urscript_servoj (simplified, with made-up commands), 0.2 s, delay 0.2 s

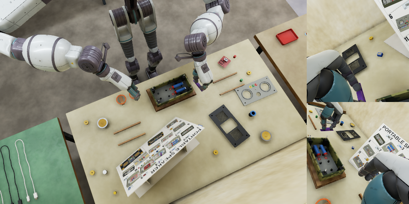R joints 38 77 -47 139 55 -55 28, 440 -236 192, -1 0 -100, 82 57 0, 119, tips 21 -14 152, 30 130 154, 6 130 155. L joints 27 32 -37 127 9 -98 55, 548 135 115, 1 0 -100, -98 -20 -1, 11, tips 21 -35 153, 24 -79 155, 9 -56 80. Torso joints 568. Base. Camera 861 -262 1185, -29 12 -95, 41 91 -1
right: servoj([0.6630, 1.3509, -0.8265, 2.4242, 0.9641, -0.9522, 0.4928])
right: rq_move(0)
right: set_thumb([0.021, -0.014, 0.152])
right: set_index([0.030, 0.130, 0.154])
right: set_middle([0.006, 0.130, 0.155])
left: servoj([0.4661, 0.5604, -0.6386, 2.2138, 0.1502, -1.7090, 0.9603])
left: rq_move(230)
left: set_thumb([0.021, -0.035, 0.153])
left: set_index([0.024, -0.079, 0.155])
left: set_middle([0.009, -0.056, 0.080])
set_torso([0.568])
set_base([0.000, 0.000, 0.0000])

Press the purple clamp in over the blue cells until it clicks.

right: servoj([0.6635, 1.3506, -0.8260, 2.4252, 0.9632, -0.9529, 0.4940])
right: set_thumb([0.021, -0.013, 0.152])
left: servoj([0.4658, 0.4881, -0.7518, 2.2795, 0.1098, -1.7424, 0.9163])
left: rq_move(255)
left: set_thumb([0.021, -0.041, 0.152])
left: set_index([0.024, -0.075, 0.154])
left: set_middle([0.009, -0.055, 0.081])
